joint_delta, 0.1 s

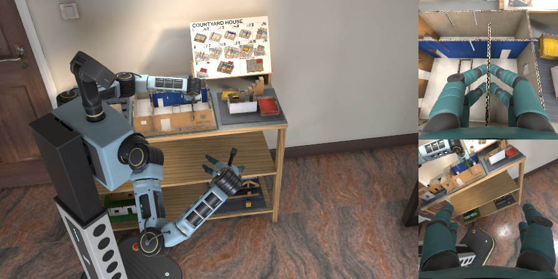R joints -44 36 82 127 -58 94 -116, 283 -396 270, 57 62 -54, 55 -78 -32, 112, tips 19 -66 131, 19 66 131, -19 66 131, -19 -66 131. L joints 81 8 -90 56 -138 94 10, 654 162 122, 39 55 -74, 78 -62 -4, 0, tips 19 7 130, 19 -6 131, -19 -5 131, -19 8 130. Torso joints 675. Base. Camera -486 -1118 1307, 53 54 -65, 69 -72 -4

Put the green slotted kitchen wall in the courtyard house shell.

Ri500500500m500500500 L493499497498497495505500t500475485i500539466m500538468r500467477 B500500500
